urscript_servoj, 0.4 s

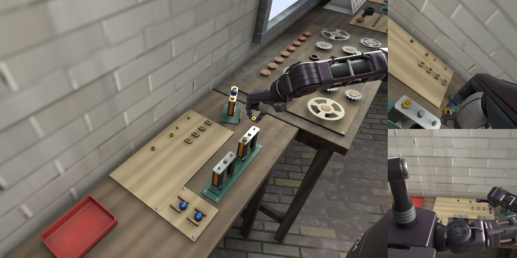R joints 113 81 -121 126 56 -60 61, 445 -299 1004, 1 0 -100, 100 -9 1, 3, tips 13 29 105, 13 50 106, 6 38 52, -8 34 48, -18 34 43. Torso joints 694. Base. Camera 223 276 1536, 44 -56 -70, -79 -62 1
servoj([1.9776, 1.4098, -2.1103, 2.2067, 0.9729, -1.0430, 1.0662])
rq_move(247)
set_thumb([0.013, 0.029, 0.105])
set_index([0.013, 0.050, 0.106])
set_middle([0.006, 0.038, 0.052])
set_ring([-0.008, 0.034, 0.048])
set_little([-0.018, 0.034, 0.043])
set_torso([0.694])
set_base([0.000, 0.000, 0.0000])

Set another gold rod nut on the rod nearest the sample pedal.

servoj([1.9354, 1.4312, -2.1263, 2.2280, 0.9209, -1.0177, 1.0854])
rq_move(254)
set_thumb([0.014, 0.039, 0.101])
set_index([0.015, 0.040, 0.102])
set_ring([-0.008, 0.035, 0.047])
set_little([-0.018, 0.035, 0.042])
